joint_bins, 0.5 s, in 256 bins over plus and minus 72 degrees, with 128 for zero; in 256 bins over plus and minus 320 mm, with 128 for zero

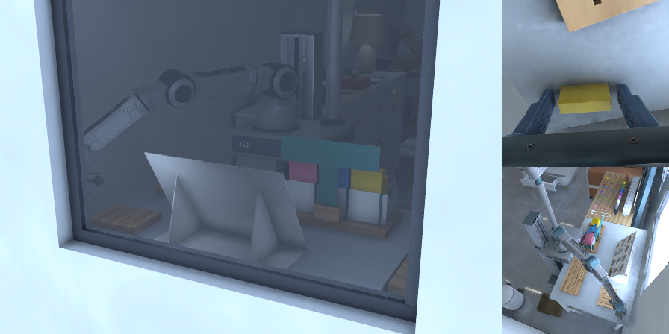R joints 26 83 -13 42 25 43 149, 712 -364 797, 25 -5 -97, 20 98 0, 72. Torso joints 614. Base. Camera 1992 940 1507, -84 -45 -29, -47 88 -1

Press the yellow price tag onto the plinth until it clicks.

128 128 128 127 128 128 129 100 128 128 128 128
